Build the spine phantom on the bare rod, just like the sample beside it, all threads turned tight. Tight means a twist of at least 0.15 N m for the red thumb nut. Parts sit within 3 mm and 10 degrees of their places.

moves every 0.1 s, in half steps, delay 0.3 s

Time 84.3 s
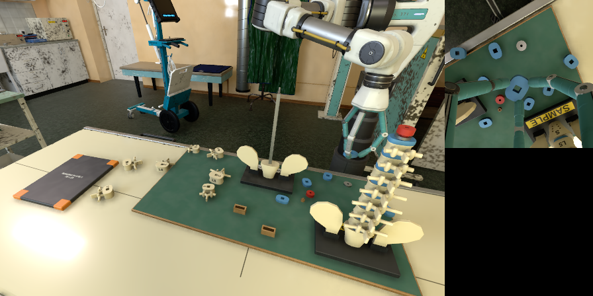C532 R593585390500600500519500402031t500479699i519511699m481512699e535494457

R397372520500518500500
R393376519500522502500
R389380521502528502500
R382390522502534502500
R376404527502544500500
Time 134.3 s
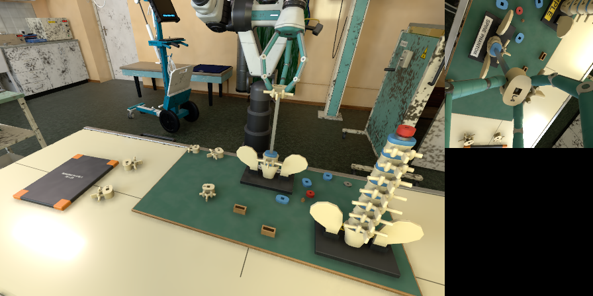C532 R540546405486594468464465413039t500472699i522511699m478512699e464460441

hold
R504498502
R504510502
R504534502
R504560502498500500500
R504580500
R504592500498500502500
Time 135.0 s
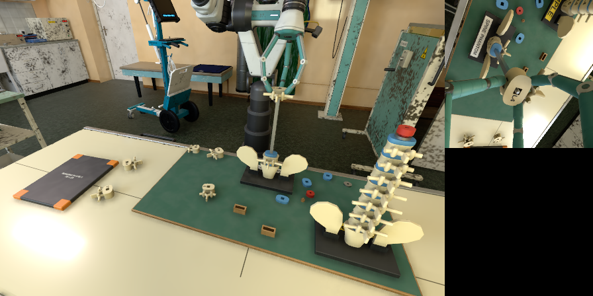C532 R540547405486594468464465413039t500472699i522511699m478512699e464461440

R504598502498500502500
R504600502t500512497i491491497m508492497
R504602502
R502606502498498500500
R502612500
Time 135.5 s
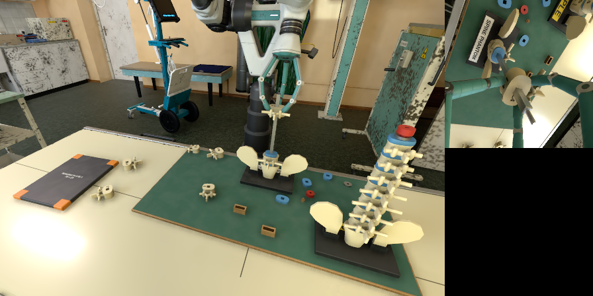C532 R540564405486593467464464414039t500472699i522511699m477511699e466470436

R502606502
R504590502
R504568502
R504550502
R502534502t500506499i496495499m504496499
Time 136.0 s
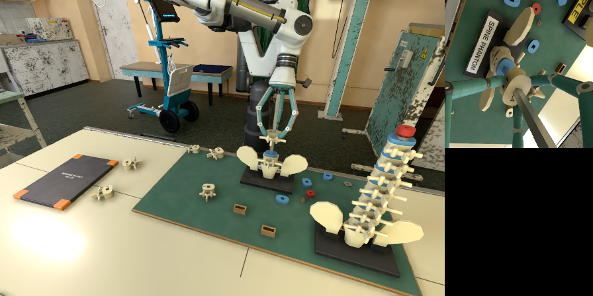C532 R540586405486593466465463414039t500472699i522511699m477511699e469483432

Rt500499500i500499500m501500500
R502508500i501500500m499500500
Rt500498500i501501500m499500500
Rt500498500i502501500m498500500
Rt500497500i503501500m498501500
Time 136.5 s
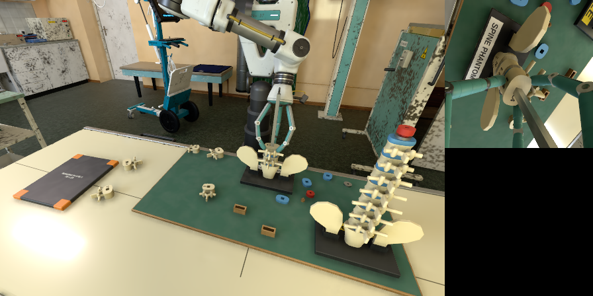C532 R540595405486593466465463414041t500470699i523512699m477512699e470487431

Rt500495500i508504500m495503500
Rt500497500i510506500m495504500
Ri509506500
Ri506505501m498503501
Ri503503501
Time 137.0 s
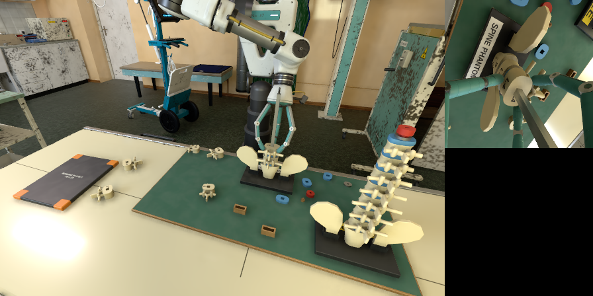C532 R540595405486593466465463414051t500466699i527514699m472514699e470488431

Rm499502501
Ri500501501
Ri499500500
Ri498500500
Ri498499500m500501500
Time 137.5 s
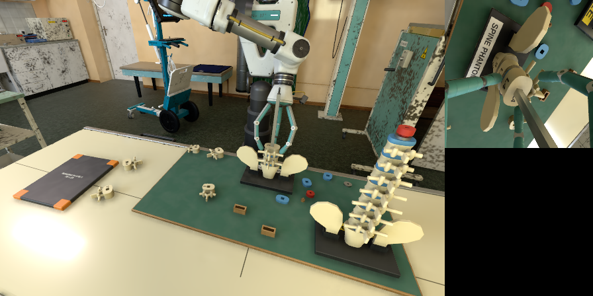C532 R540595405486593465465463414059t500465699i533519700m470517700e470487431

Ri497499501
hold
Ri497499500
Ri497498500
hold
R502496502i497498500
R502478502
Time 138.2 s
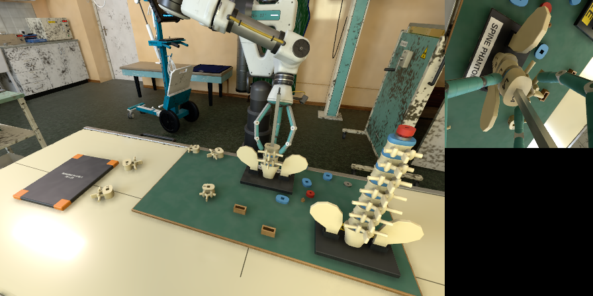C532 R540595405486593465465463414057t500465699i531518700m470518700e470487431

R502454500
R504426500500502500500i501500500e493448511
R506406499m500499500e488440515
R509382493500506500500
R514370482502510498500t500497501i503502500m498501500
R524386453505524495500t500492501i508505500m493504500
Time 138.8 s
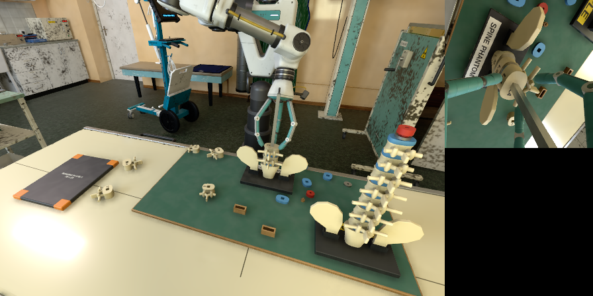C532 R540587405486593465465463414056t500465699i529517700m470518700e469481432

R532424421507540493500t500487501i512507500m488507500
R527488396509550491500t500484500i515508500m485508500
R516546387509556491500t500483500i516509500m485509500
R501592393507556491500m489506500
R489616408505556493500
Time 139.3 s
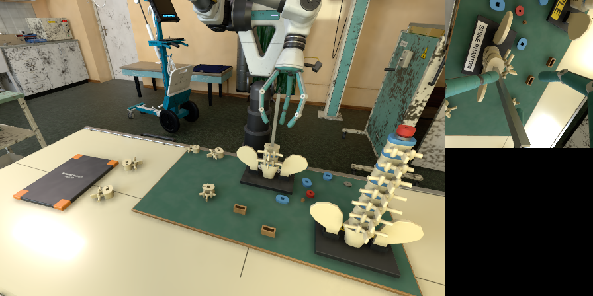C532 R543567397484594470451466419077t500455700i539523700m461522700e472474433

R483630427505556495500
R482640447504554497500
R484642470504554497500
R487640488502550498500
R492618501500542498500
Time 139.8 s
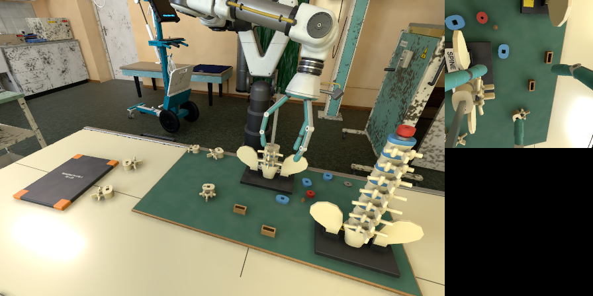C532 R542586378480597484422474443107t500440700i552530700m448530700e481493428

R495590505500532500500
R499554506500520500500
hold
hold
hold
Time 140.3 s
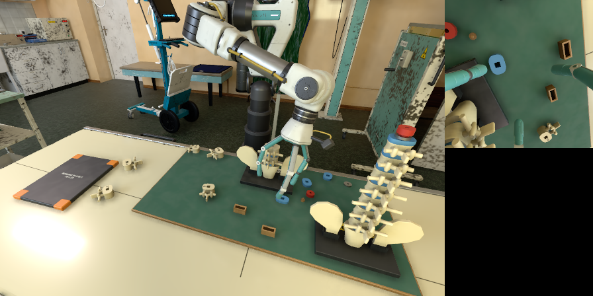C532 R539612377477597493408476470107t500440700i552530700m448530700e487508427

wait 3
R500496500
hold
hold
R502514500
R504530500
R506542501
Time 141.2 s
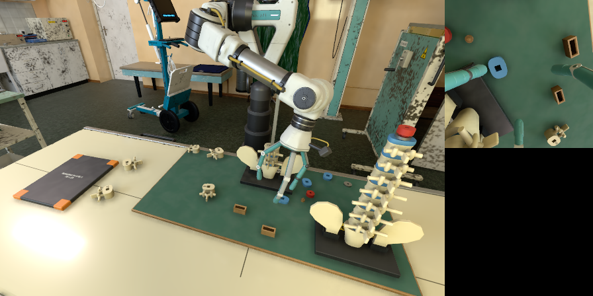C532 R539613377477597493407476471107t500440700i552530700m448530700e487509427

R506542501
R504536500
R502530500
R502520500
R498510500
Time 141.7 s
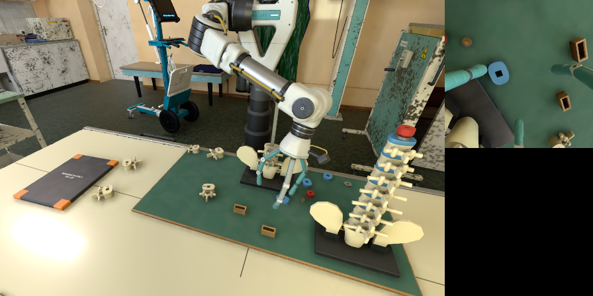C532 R540621376477597493407476471107t500440700i552530700m448530700e489513428

R490502499
R480498496
R473498493
R471498492
R471498492
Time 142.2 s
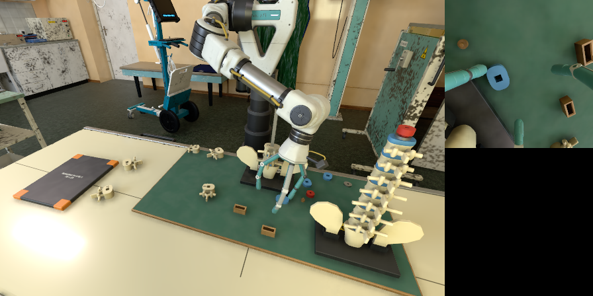C532 R539623376477597493407476471107t500440700i552530700m448530700e489515428

R473496493
R483494494
R494490499
R502480500
R504472502
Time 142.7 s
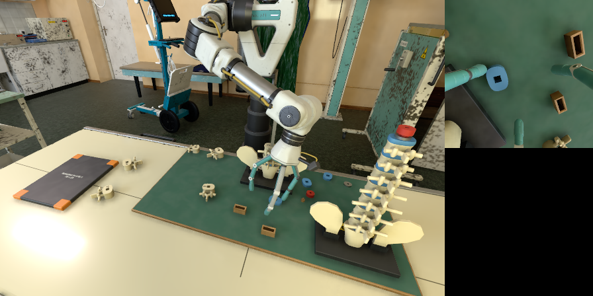C532 R533622374477597493407476471107t500440700i552530700m448530700e485515428

R504474502
R502484502
hold
hold
hold
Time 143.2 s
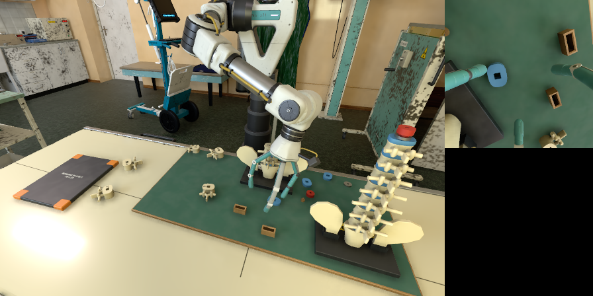C532 R533619374477597493407476471107t500440700i552530700m448530700e484512428

hold
R488482486502494500500t500504500i496498500m505498500
R472466466504488499500t500510500i491495500m509495500
R450442433504482497500t500511500i491495500m510494500
R437428410507476495500t500511500i490494500m510494500
R437414391507472493500t500512500i490494500m510494500
R447404387509468493500t500512500i490494500m511494500
